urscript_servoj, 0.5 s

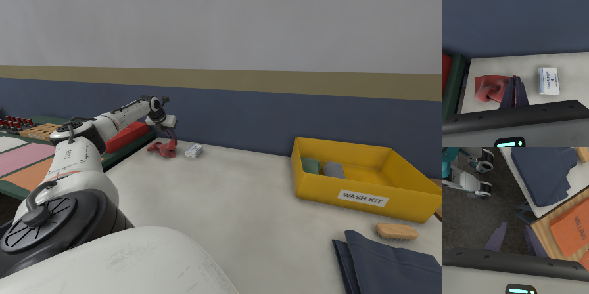R joints 98 74 -59 118 109 -112 -40, 359 -324 222, 15 10 -98, 99 -1 15, 50. L joints 102 98 -95 55 83 -60 3, 334 874 90, 39 41 -82, 72 -70 0, 5. Torso joints 284. Base. Head 57 29. Camera 119 77 461, 47 74 -48, 84 -54 0
servoj([1.7034, 1.2916, -1.0327, 2.0678, 1.9031, -1.9505, -0.6982]) # right
rq_move(155) # right
servoj([1.7791, 1.7125, -1.6625, 0.9683, 1.4440, -1.0479, 0.0608]) # left
rq_move(246) # left
set_torso([0.284])
set_base([0.000, 0.000, 0.0000])
set_head([0.9997, 0.4988])

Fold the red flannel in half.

servoj([1.7029, 1.2930, -1.0325, 2.0685, 1.9033, -1.9500, -0.6988]) # right
servoj([1.7830, 1.7201, -1.6407, 0.9824, 1.4293, -1.0639, 0.0662]) # left
rq_move(244) # left
set_base([0.000, 0.000, -0.0004])
